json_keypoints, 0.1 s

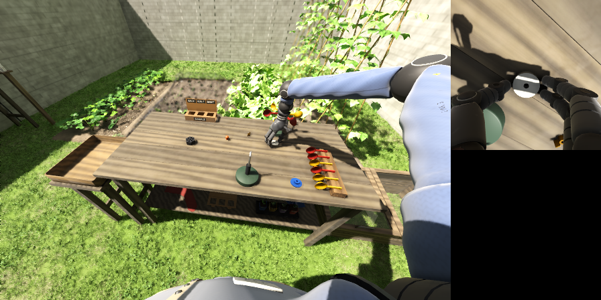R 888 -378 842, 0 1 -100, -38 93 0, 59, tips 0 -41 177, 15 40 178, -15 40 178. Base. Camera 139 -10 1508, 72 -3 -70, -5 -100 0
{"arm": {"points": [887.7, -378.3, 962.1, 903.0, -414.1, 842.0, 873.2, -341.1, 842.3], "thumb": [0.0, -41.0, 176.6], "index": [15.2, 40.5, 178.0], "middle": [-15.2, 40.3, 178.2]}, "base": [0.0, 0.0, 0.000]}

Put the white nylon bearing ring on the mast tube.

{"arm": {"points": [887.5, -378.2, 961.0, 901.3, -411.1, 841.1, 875.0, -346.2, 840.8], "thumb": [0.0, -36.0, 176.6], "index": [15.2, 36.3, 177.8], "middle": [-15.2, 35.3, 178.2]}}
